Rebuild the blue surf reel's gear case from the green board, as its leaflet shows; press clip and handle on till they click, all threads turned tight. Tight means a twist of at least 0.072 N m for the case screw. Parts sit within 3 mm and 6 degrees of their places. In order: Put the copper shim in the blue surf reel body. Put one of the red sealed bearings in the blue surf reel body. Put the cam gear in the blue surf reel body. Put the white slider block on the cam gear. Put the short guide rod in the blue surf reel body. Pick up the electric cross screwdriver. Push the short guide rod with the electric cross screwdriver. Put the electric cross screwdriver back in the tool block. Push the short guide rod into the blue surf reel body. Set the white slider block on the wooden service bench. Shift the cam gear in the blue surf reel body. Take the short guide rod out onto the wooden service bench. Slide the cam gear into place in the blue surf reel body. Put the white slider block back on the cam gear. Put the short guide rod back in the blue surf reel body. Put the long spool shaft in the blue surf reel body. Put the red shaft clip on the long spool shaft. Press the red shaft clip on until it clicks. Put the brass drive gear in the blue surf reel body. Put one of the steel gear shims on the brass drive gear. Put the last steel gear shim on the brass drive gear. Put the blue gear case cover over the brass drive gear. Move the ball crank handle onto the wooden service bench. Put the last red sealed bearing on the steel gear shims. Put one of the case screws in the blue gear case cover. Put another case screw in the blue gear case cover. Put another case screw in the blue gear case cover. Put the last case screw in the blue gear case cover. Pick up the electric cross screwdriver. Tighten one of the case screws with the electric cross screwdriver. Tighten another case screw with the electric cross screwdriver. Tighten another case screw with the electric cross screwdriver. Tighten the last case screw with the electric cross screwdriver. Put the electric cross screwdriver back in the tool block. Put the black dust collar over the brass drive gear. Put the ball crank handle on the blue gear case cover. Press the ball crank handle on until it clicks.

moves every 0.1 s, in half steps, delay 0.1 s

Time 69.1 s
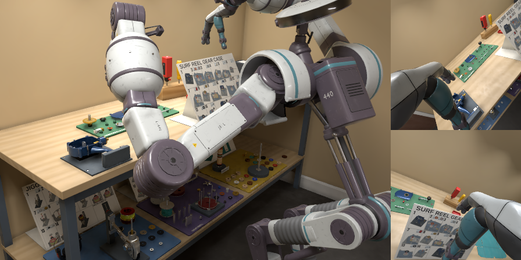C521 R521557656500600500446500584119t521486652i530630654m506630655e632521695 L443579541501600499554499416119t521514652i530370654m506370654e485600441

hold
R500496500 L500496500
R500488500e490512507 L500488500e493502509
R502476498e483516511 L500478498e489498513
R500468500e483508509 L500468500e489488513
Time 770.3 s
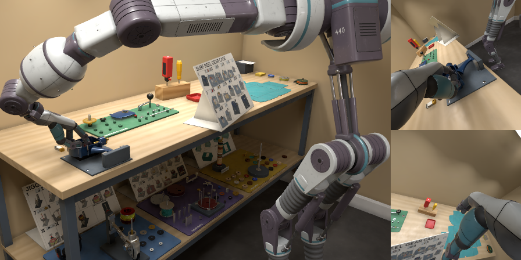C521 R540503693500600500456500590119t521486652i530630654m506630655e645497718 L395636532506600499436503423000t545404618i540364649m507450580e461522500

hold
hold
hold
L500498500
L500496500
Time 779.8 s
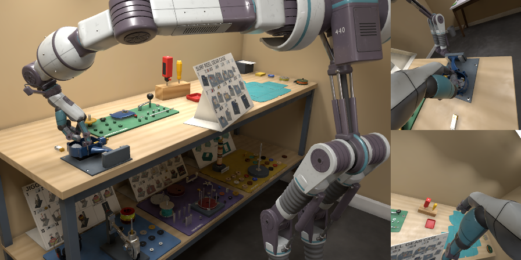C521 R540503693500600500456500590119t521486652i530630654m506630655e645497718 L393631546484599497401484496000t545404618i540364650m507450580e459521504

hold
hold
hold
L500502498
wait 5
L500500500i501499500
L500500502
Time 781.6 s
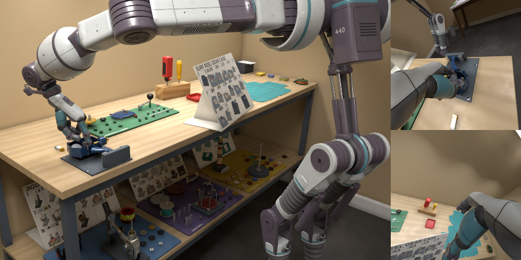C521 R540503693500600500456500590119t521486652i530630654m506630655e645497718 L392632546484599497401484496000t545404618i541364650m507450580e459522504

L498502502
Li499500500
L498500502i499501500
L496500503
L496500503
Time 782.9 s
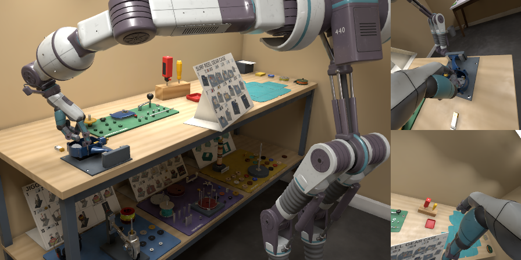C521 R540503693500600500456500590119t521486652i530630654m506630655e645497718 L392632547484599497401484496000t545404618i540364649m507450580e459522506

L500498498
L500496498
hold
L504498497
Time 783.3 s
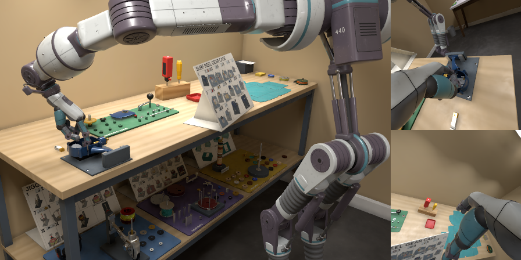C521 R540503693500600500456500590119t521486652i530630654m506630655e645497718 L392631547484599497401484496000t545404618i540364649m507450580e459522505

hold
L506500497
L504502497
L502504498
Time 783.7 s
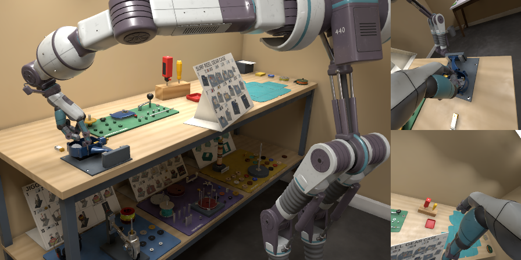C521 R540503693500600500456500590119t521486652i530630654m506630655e645497718 L392631547484599497401484496000t545404618i540364649m507450580e459522505

L500504500
hold
L500502500
hold
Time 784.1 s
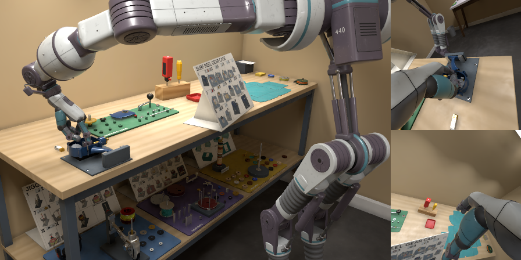C521 R540503693500600500456500590119t521486652i530630654m506630655e645497718 L393632546484599497401484496000t545404618i540364649m507450580e459522505

hold
hold
hold
L498502500
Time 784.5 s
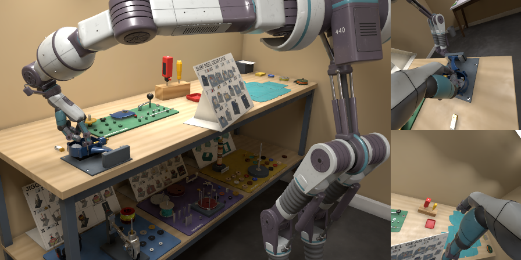C521 R540503693500600500456500590119t521486652i530630654m506630655e645497718 L393632546484599497401484496000t545404618i540364649m507450580e459522505

hold
L498500502i500500501
L497500505
hold
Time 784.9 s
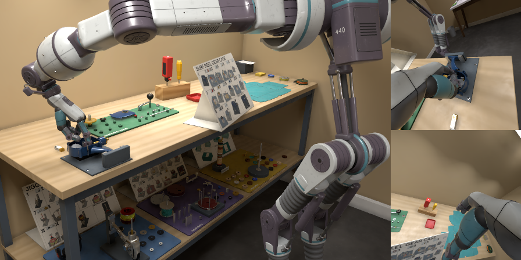C521 R540503693500600500456500590119t521486652i530630654m506630655e645497718 L392632546484599497401484496000t545404618i540363649m507450580e459522505

L496502503i500499500
L494502503i500501500
hold
L496500503
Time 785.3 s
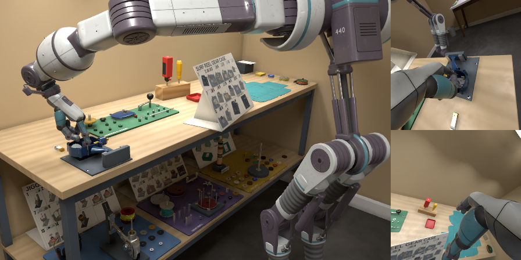C521 R540503693500600500456500590119t521486652i530630654m506630655e645497718 L391632547484599497401484497000t545404618i540363650m507450580e458522506

Li500500499
Li500501500
hold
hold
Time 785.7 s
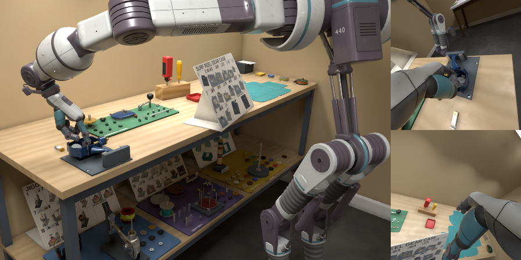C521 R540503693500600500456500590119t521486652i530630654m506630655e645497718 L391632548484599497401484496000t545404618i540363649m507450580e458522507

hold
hold
L500500500
L500498500
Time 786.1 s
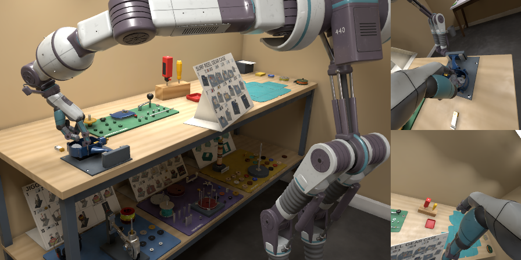C521 R540503693500600500456500590119t521486652i530630654m506630655e645497718 L391632548484599497401484496000t545404618i540364649m507450580e458522506

L500496500
L500494500
L500496498500498500500
L499498496500494500500
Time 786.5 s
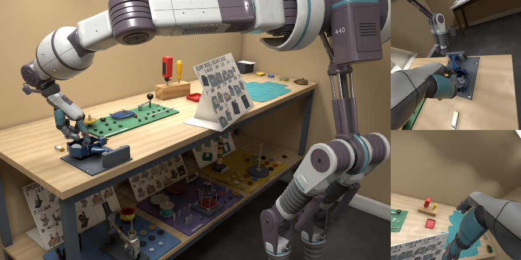C521 R540503693500600500456500590119t521486652i530630654m506630655e645497718 L391631548484599497401484496000t545404618i540364650m507450580e459522506

L497498493500488500500
L496498491500484498500
L497498486502480498500
L499498484502476498500
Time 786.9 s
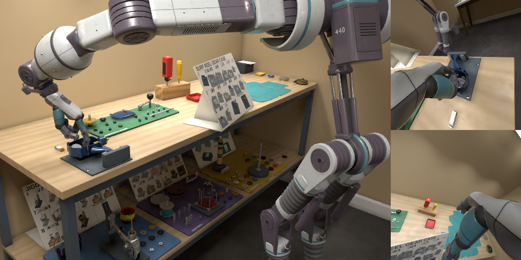C521 R540503693500600500456500590119t521486652i530630654m506630655e645497718 L391630546485599496402485487000t545404618i540364650m507450580e459522505

L498496478501472496500
L498496478501468496500
L499498474501466496500
L499500472501464496500
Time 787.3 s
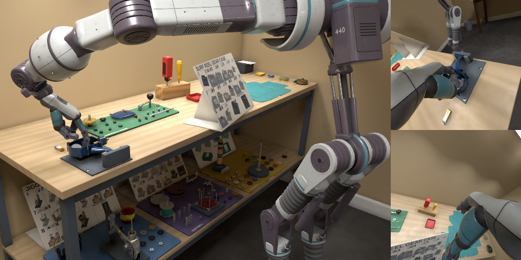C521 R540503693500600500456500590119t521486652i530630654m506630655e645497718 L390630542488599494406487468000t545404618i540364650m507450580e460521504

Re500500500 L501500471501464496500e512500477
L503500473502464498500
L503500473502466498500
L505500471501468496500
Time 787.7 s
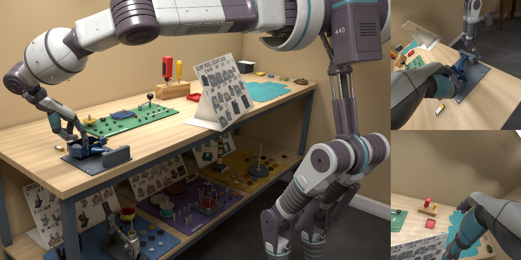C521 R540503693500600500456500590119t521486652i530630654m506630655e645497718 L391630536493599492418490444000t545404618i540364650m507450580e462521499

L506500477501470496500
L504502481502472498500
L505502483502478498500
L503502485500482498500
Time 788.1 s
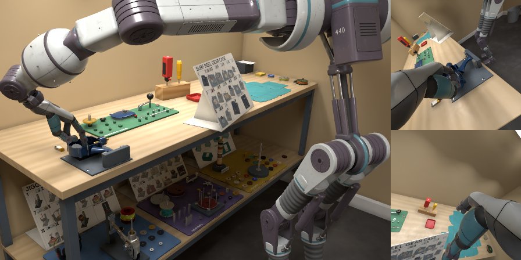C521 R540503693500600500456500590119t521486652i530630654m506630655e645497718 L392630531498600491432492427000t545404618i540364650m507450580e464519495

L502500491500488498500
L501500496500494500500
hold
L500500498
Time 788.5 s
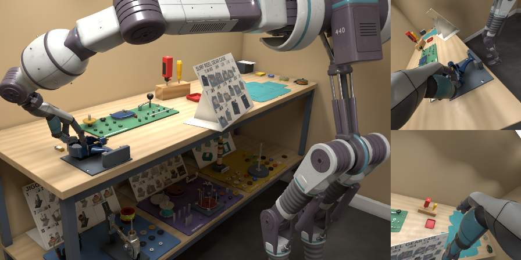C521 R540503693500600500456500590119t521486652i530630654m506630655e645497718 L393630529500600491440492420000t545404618i540364650m507450580e465519493

hold
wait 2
L502500500500498500500
L502500498
L503500495
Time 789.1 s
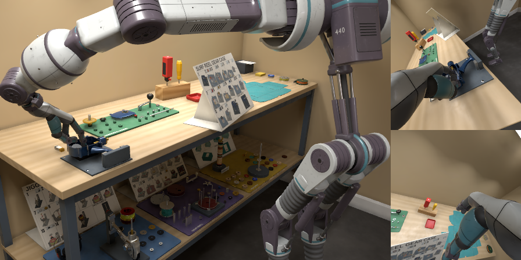C521 R540503693500600500456500590119t521486652i530630654m506630655e645497718 L393630528500600491441492420000t545404618i540364650m507450580e466518493

L503502495
L505506495500498500500
L505508495
L503510495500498500500
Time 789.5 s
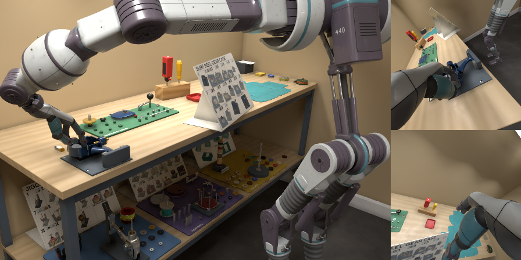C521 R540503693500600500456500590119t521486652i530630654m506630655e645497718 L394631527500600491441492419000t545404618i540364650m507450580e466518492

L504512497500498500500
L502512498500498500500
L502510498500498500500
L500508500
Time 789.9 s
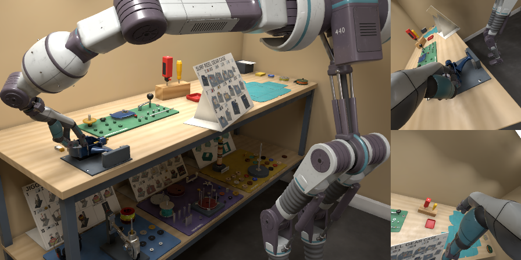C521 R540503693500600500456500590119t521486652i530630654m506630655e645497718 L394634526500600491443492418000t545404618i540364650m507450580e466518492

hold
L500504500
hold
hold
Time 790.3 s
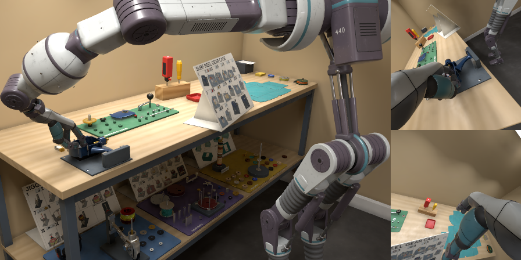C521 R540503693500600500456500590119t521486652i530630654m506630655e645497718 L394634526500600491443492418000t545404618i540364650m507450580e466519493

hold
hold
L500502500
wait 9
Li499499500
hold
hold
L502500502
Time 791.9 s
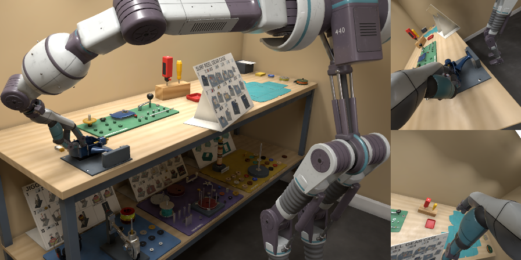C521 R540503693500600500456500590119t521486652i530630654m506630655e645497718 L394635526500600491443492418000t545404618i540364650m507450580e465519493

hold
L502502502
L502502502i501499499
hold
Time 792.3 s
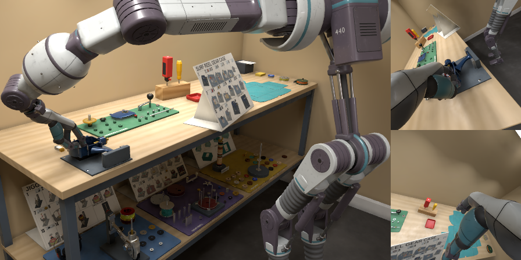C521 R540503693500600500456500590119t521486652i530630654m506630655e645497718 L394635526500600491443492418000t545404618i539364650m507450580e466519493

hold
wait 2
L502500502
hold
Li501497499
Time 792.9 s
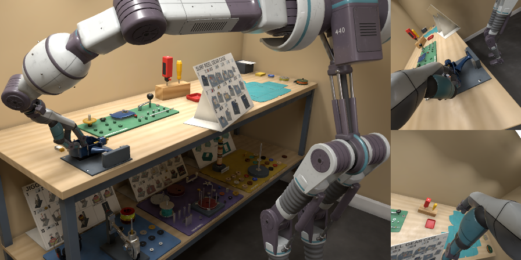C521 R540503693500600500456500590119t521486652i530630654m506630655e645497718 L395635527500600491443493418000t545404618i540365650m507450580e466519492

L500502502
hold
Li501496499
hold
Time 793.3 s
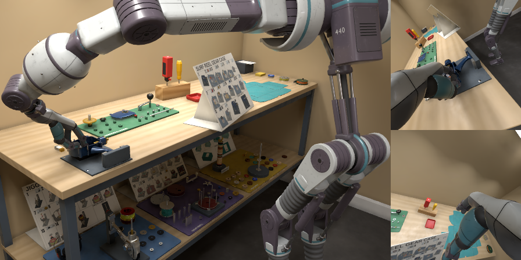C521 R540503693500600500456500590119t521486652i530630654m506630655e645497718 L395635527500600491443493418000t545404618i540366650m507450580e466519492

Li501495499
Li501495498
L500500502
L500498502496500503500i501494497
L502494502496498503500
L503490504496498503500
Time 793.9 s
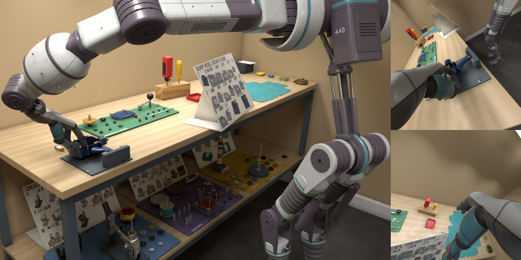C521 R540503693500600500456500590119t521486652i530630654m506630655e645497718 L395634527500599490443492418000t545404618i540365650m507450580e466518492

L503488504496498503500
L503490504496498503500i501494498e513496483
L503490504
L503488504498500502500
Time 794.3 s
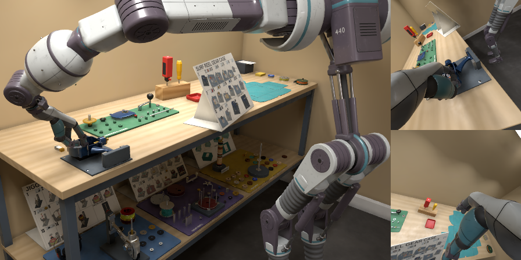C521 R540503693500600500456500590119t521486652i530630654m506630655e645497718 L395633526498599487444488418000t545404618i541365650m507450580e468517489

L503490504496500503500i500494497
hold
L503496504500498500500i500494497
hold
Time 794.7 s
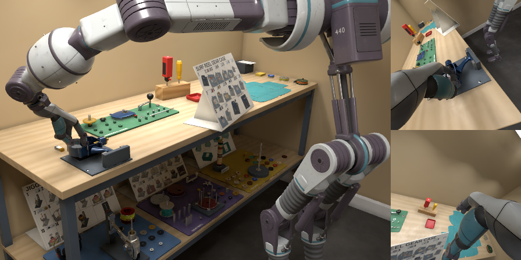C521 R540503693500600500456500590119t521486652i530630654m506630655e645497718 L395631527496599485444486418000t545404618i540364650m507450580e469516488

L500500502
hold
hold
hold
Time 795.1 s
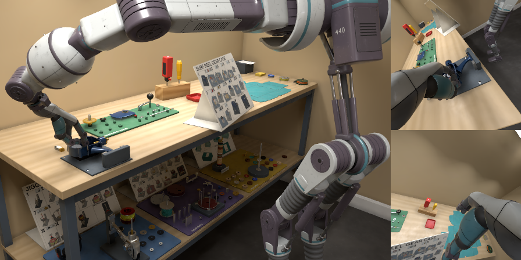C521 R540503693500600500456500590119t521486652i530630654m506630655e645497718 L395631526496599485445486418000t545404618i540364649m507450580e469516487

L503492506494498503500
L505484507487498507500
L508478509485498509500
L508478511486498511500i500494498
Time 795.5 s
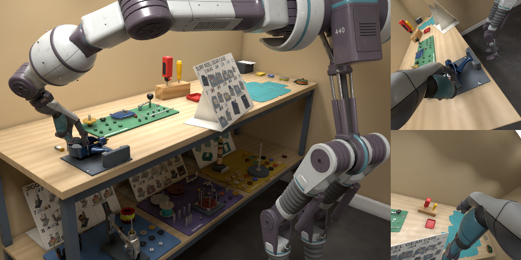C521 R540503693500600500456500590119t521486652i530630654m506630655e645497718 L396629527493598479446479419000t545404618i540364649m507450580e470515486

L508480509486498511500
L506480511485498509500
L508480511485498509500
L505482507485496509500i500504501
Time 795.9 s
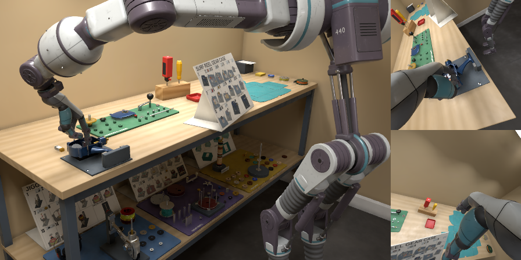C521 R540503693500600500456500590119t521486652i530630654m506630655e645497718 L397624528487594469448467421000t545404618i540358648m507450580e473511483

L503490506i500505502
L500496502498500502500i500505502
L500500500
hold
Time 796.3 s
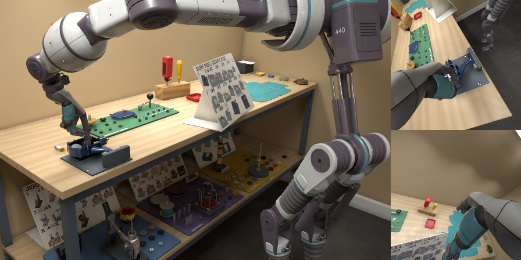C521 R540503693500600500456500590119t521486652i530630654m506630655e645497718 L397622529483592464451461422000t545404618i540363649m507450580e474509481

hold
hold
L498502498502500498500
L495504497505502495500
L491508496511504492500
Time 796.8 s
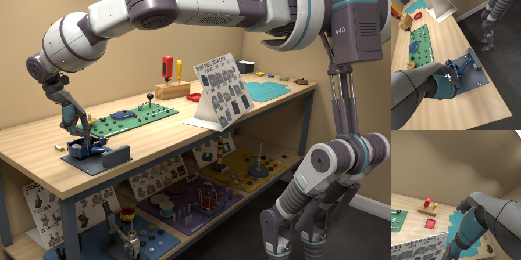C521 R540503693500600500456500590119t521486652i530630654m506630655e645497718 L397622529484592464450461422000t545404618i540364650m507450580e474509482

L487514494516504489500e492524510
L484518493520506488500
L484520493520506486500
L489522494520506486500
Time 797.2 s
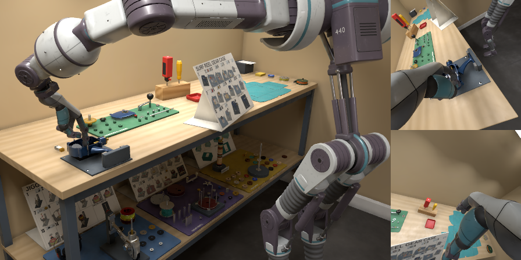C521 R540503693500600500456500590119t521486652i530630654m506630655e645496718 L395625528490596476445474420000t545404618i540364650m507450580e471513484

L489520498518506488500
L494514499513504491500
L496510499507502495500
hold
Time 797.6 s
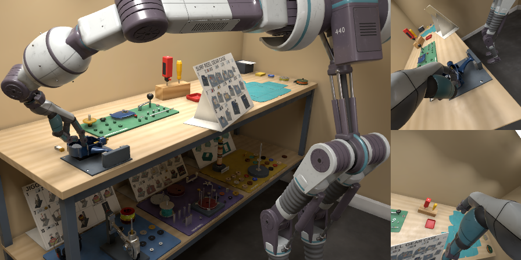C521 R540503693500600500456500590119t521486652i530630654m506630655e645497718 L393629528499599489440490420000t545404618i540364650m507450580e466518491

hold
hold
hold
hold
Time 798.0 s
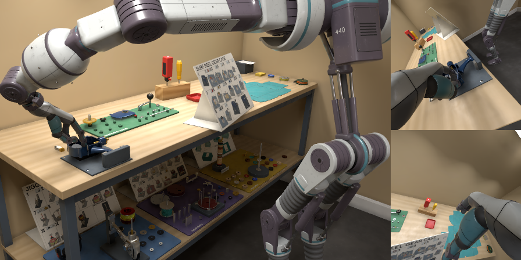C521 R540503693500600500456500590119t521486652i530630654m506630655e645497718 L393630528499599490440491420000t545404618i540364650m507450580e466518492

L500500502500504500500
L501500506500506502500
L500498510498512502500
L501498514498518502500
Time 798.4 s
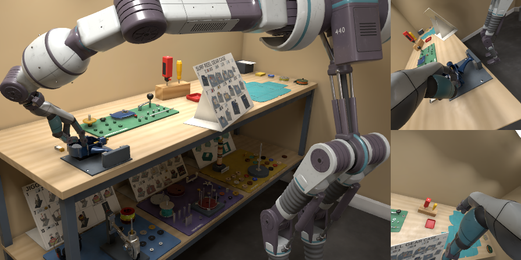C521 R540503693500600500456500590119t521486652i530630654m506630655e645497718 L393630529498599490438491422000t545404618i540364650m507450580e466518492

L502500520498522502500
L500502520498526502500
L498502523497528505500
L498504523497530505500
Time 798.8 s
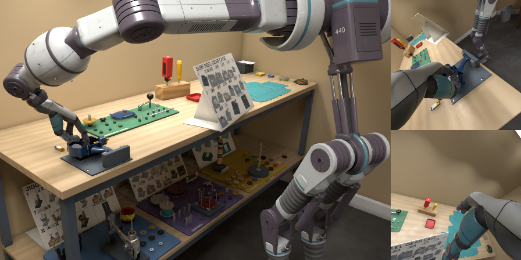C521 R540503693500600500456500590119t521486652i530630654m506630655e645497718 L393630533494599489425488435000t545404618i540364650m507450580e465519494

L498504523497530505500
L497504519498528502500
L499504515498524502500
L499504515498520502500
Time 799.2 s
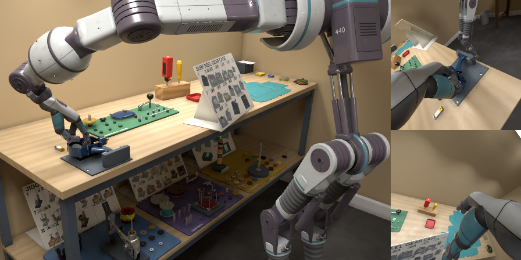C521 R540503693500600500456500590119t521486652i530630654m506630655e645496718 L392631537489599490413485453000t545404618i540364650m507450580e463519498

L500504510498514502500
L501504506498508500500
L500502502
L500502502
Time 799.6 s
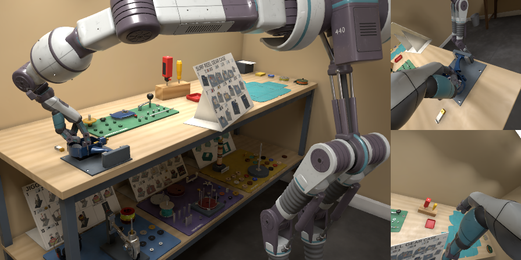C521 R540503693500600500456500590119t521486652i530630654m506630655e645497718 L392631539487599490409484461000t545404618i540364650m507450580e462520500

L500502500
L500504498
L500502498
hold
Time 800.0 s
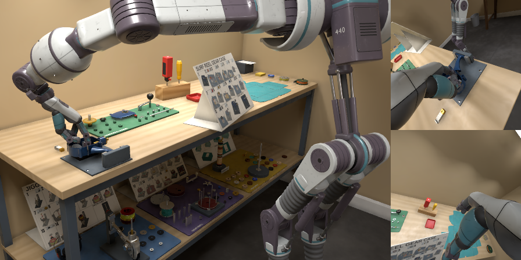C521 R540503693500600500456500590119t521486652i530630654m506630655e645497718 L392632539487599490409484461000t545404618i540363650m507450580e461520500

hold
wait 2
Li500501500
hold
L498500502
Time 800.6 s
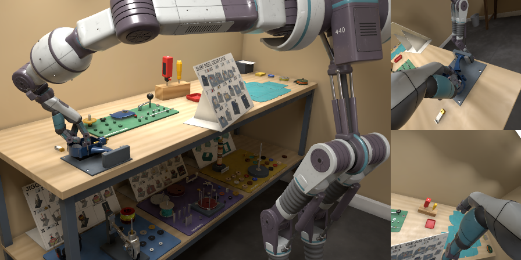C521 R540503693500600500456500590119t521486652i530630654m506630655e645497718 L392632539487599490409484461000t545404618i540364649m507450580e461520500

L495500505
L495502505
L495502505
L494500503
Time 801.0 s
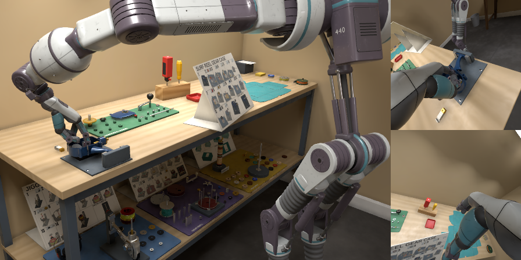C521 R540503693500600500456500590119t521486652i530630654m506630655e645497718 L391632540487599490409484461000t545404618i540364649m507450580e461521501

L494500503
L496500503
L499500504
L498500502
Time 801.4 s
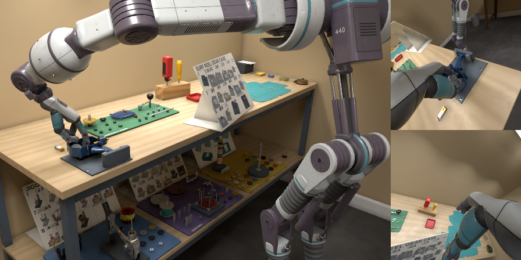C521 R540503693500600500456500590119t521486652i530630654m506630655e645497718 L390632540487599490409484461000t545404618i540364649m507450580e460521502

hold
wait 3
L500498500
L500496500
L502494498
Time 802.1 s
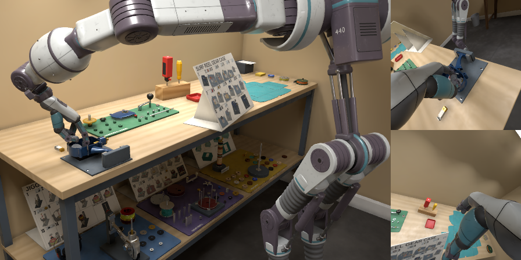C521 R540503693500600500456500590119t521486652i530630654m506630655e645497718 L390632541487599490409484461000t545404618i540364649m507450580e460521502

L504496497
L506498497
L506500497
L504504497
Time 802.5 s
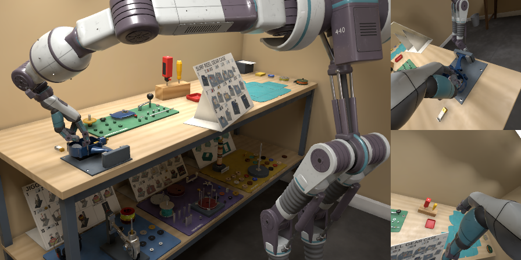C521 R540503693500600500456500590119t521486652i530630654m506630655e645497718 L391631540487599490409484461000t545404618i540364649m507450580e461520501

L502506498
L500504500
L500502500
hold
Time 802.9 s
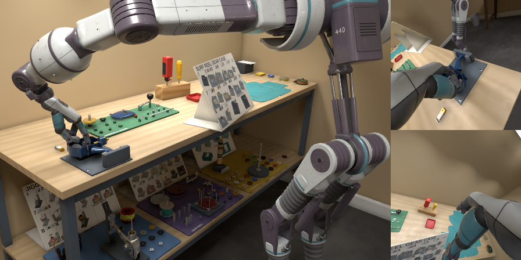C521 R540503693500600500456500590119t521486652i530630654m506630655e645497718 L391632540487599490409484461000t545404618i540364649m507450580e461520501

hold
L498500500
hold
L496502503
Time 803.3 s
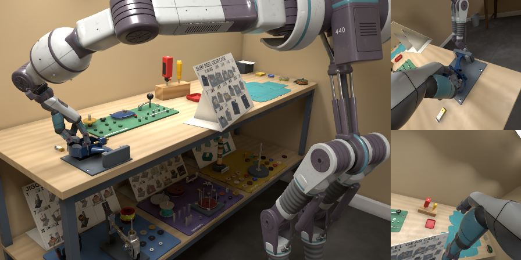C521 R540503693500600500456500590119t521486652i530630654m506630655e645497718 L391632540487599490409484461000t545404618i540364649m507450580e461521501

hold
L496500503
L496500503
L497500505
